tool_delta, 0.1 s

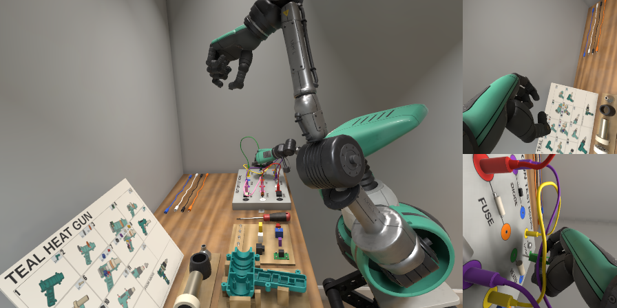R 127 454 1348, -11 65 75, -99 -9 -7, 1, tips 18 34 106, 18 57 108, 6 44 66, -10 42 59, -22 41 53. L -20 28 635, -35 92 -17, 66 12 -74, 13, tips 17 -27 107, 17 -66 107, 6 -44 75, -10 -40 66, -21 -39 59. Base. Camera 536, -1 27 96, 100 5 0

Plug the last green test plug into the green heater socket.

R503498504500500500499t500503499i501497498m500500500r500500500l501499500 L500500500500500500499t500500500i500500500m499500500r500500500l500500500 B500500500
